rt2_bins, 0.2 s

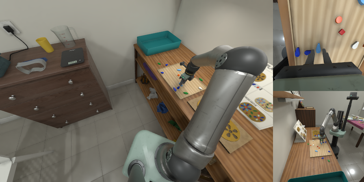R 605 2 38, 0 0 -100, 82 -58 0, 27. Base. Camera -1 177 640, 52 21 -82, 38 -93 0

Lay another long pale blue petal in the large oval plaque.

0 128 128 127 128 128 128 193 128 128 128
